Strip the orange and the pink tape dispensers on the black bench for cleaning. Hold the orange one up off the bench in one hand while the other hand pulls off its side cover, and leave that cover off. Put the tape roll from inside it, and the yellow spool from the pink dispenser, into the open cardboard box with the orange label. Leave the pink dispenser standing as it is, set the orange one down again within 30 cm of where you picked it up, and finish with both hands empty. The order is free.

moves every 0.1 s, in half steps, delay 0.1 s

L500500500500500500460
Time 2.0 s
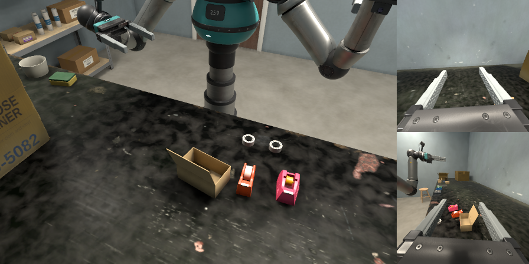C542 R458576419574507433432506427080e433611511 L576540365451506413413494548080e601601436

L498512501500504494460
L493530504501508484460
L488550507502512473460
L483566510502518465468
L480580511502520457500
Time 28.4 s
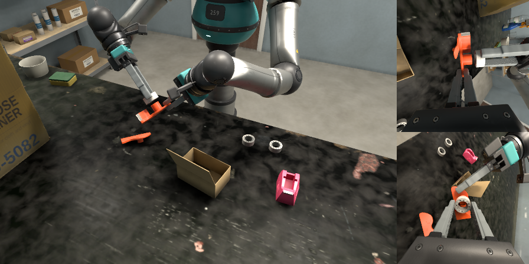C542 R463606401552572453498447415039e425599486 L474614402444572542446431547005e557600413

R494492505
hold
hold
hold
L514504494494496498507
L531510486489492495500
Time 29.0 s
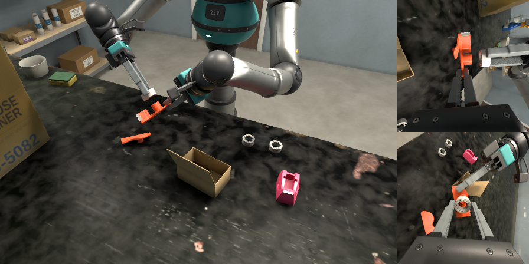C542 R462605402552572453498447415039e424598487 L474614402444572542446431547005e557600413

R502500501 L545514480484488489500
R502502499 L555518475479486486507
R514512489501494504500 L565520471475484484500e554502509
R530524477501488511500 L571522471475482484500
R546538463501482517500e529504450 L572522469475482484500
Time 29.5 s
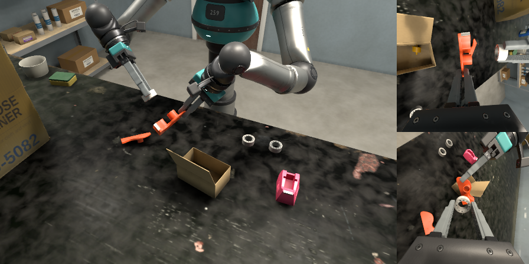C542 R463606401552572455500447415039e425599485 L487618396448583522434445551005e569600414

R557548454500478521500e539502438 L572520467476482483500
R565554448500474523500e543496431 L574520467474482482500
R568556445500472523500e548492429 L574520469473482484500
R569556443499472525500 L572518469475482484500
R569556443501474525500 L572518469475482484500
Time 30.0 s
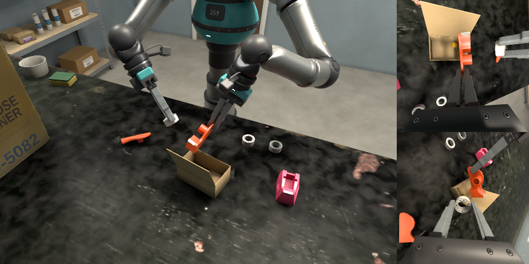C542 R479619389546582466529450418039e435598468 L507623387461592492418469548005e586598419

R563552448500476523500 L574518469474482482500
R555546454498478520500 L575518470474482482500
R542536464499484516500 L574522469473482484500
R531524474499488510500 L569528470475482484500
R514512487498494506500 L554544478481486488500
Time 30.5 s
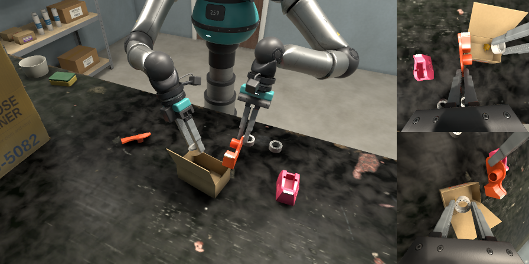C542 R495633376535591476555460427039e451592452 L528629379479591464407493537005e600593425

R503502497 L535560487488490492500
L518566495
R500500500 L505564497498498499500
L500556500
R500500500 L499548502
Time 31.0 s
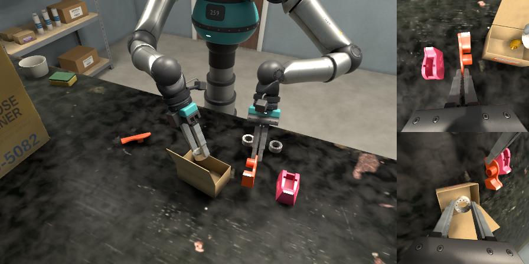C542 R497634374533591476558461429039e453591450 L536644375488588454405503530005e604595432

L499534502
L500522500
L500512500
hold
hold
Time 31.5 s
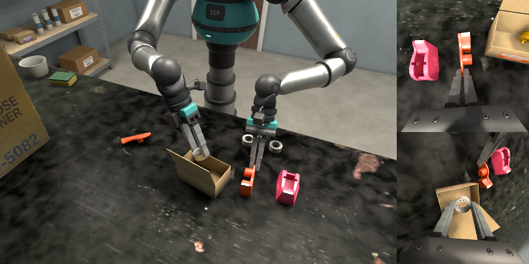C542 R497634374533591476558461429039e453591450 L536653375488588454405503530005e603598435

hold
L500500500500500500517
hold
hold
hold
hold
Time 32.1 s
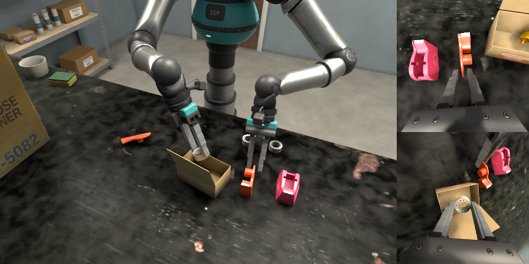C542 R497634374533591476558461429039e453591450 L536653375488588454405503530022e603598435

hold
R502508501 L501490504
R507522504500502500500 L504472514
R512536501 L506452523
R517546492500502500500 L505438524
R518550489e532512497 L505426518
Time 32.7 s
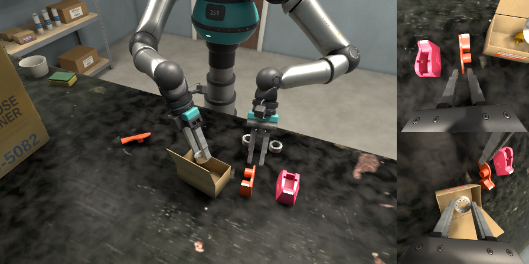C542 R499639374533591476558461428039e454593451 L537647378488588453405503530022e606596434

R518546489 L502418507
R514536489 L500424500
R509526492 L500442500
R506516495 L500464500
hold
